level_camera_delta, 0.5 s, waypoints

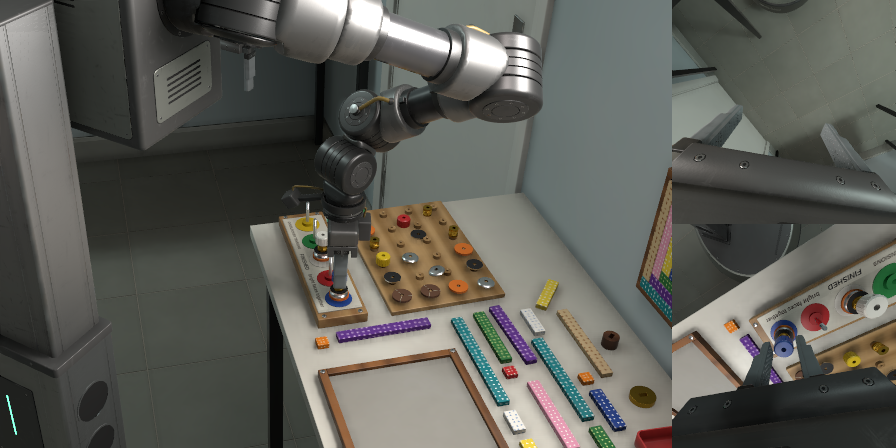R 39 933 1211, 0 100 0, -1 0 100, 33. L -201 840 1739, 0 100 0, -88 0 48, 110. Camera 1010, 2 57 82, 100 -3 0

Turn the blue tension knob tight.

R500500500500514500467 L500500500500500500500
